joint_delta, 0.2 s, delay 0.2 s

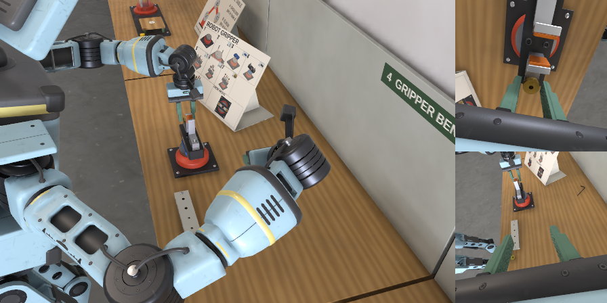R joints 96 80 -66 90 -44 79 -62, 461 -397 370, 24 77 -59, 95 -30 1, 60. L joints 91 21 -78 74 -104 93 -59, 555 119 144, 0 0 -100, -93 36 0, 32. Torso joints 489. Base. Camera 12 -927 938, 44 64 -63, 83 -56 1

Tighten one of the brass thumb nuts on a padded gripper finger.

L483493531495478521992500 B500500500
